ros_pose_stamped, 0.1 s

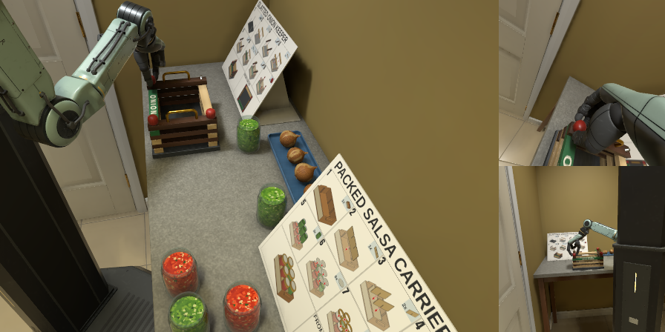R -15 510 136, -1 0 -100, -43 90 0, 18, tips 19 37 148, 31 74 149, 7 74 149, -13 50 68. Base. Camera 674 -304 711, -28 68 -68, 91 40 2
pose: {position: {x: -0.0155, y: 0.5102, z: 0.1364}, orientation: {x: 0.222, y: -0.975, z: 0.001, w: 0.004}}
gripper: {position: 0.0178}
thumb: {thumb_x: 0.0189, thumb_y: 0.0369, thumb_z: 0.1482}
index: {index_x: 0.0306, index_y: 0.0740, index_z: 0.1493}
middle: {middle_x: 0.0070, middle_y: 0.0736, middle_z: 0.1492}
ring: {ring_x: -0.0133, ring_y: 0.0503, ring_z: 0.0680}
base: {forward: 0.0000, left: 0.0000, turn_left: 0.000}

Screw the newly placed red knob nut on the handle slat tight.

pose: {position: {x: -0.0165, y: 0.5107, z: 0.1369}, orientation: {x: 0.089, y: -0.996, z: -0.003, w: 0.002}}
gripper: {position: 0.0029}
thumb: {thumb_x: 0.0219, thumb_y: 0.0634, thumb_z: 0.1388}
index: {index_x: 0.0286, index_y: 0.0624, index_z: 0.1452}
middle: {middle_x: 0.0069, middle_y: 0.0620, middle_z: 0.1441}
ring: {ring_x: -0.0133, ring_y: 0.0514, ring_z: 0.0673}
